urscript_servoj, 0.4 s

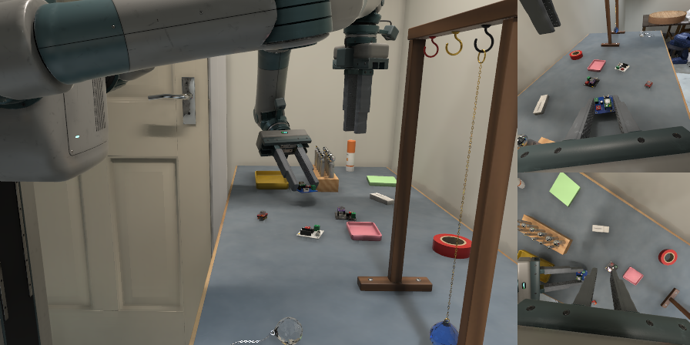R joints 100 1 -83 66 -84 100 45, 659 79 186, 0 0 -100, 37 -93 0, 30. L joints 114 -19 145 122 109 95 -168, 562 130 47, 31 -78 -55, -93 -37 0, 41. Torso joints 592. Camera 457 -789 294, 0 97 -24, 100 0 1
servoj([1.7382, 0.0109, -1.4437, 1.1503, -1.4701, 1.7538, 0.7792]) # right
rq_move(196) # right
servoj([1.9930, -0.3351, 2.5280, 2.1351, 1.8953, 1.6557, -2.9384]) # left
rq_move(174) # left
set_torso([0.592])

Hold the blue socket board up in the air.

servoj([1.7402, 0.0116, -1.4435, 1.1495, -1.4692, 1.7568, 0.7789]) # right
servoj([1.9268, -0.3257, 2.5414, 2.1137, 1.9333, 1.6513, -2.9775]) # left
rq_move(192) # left
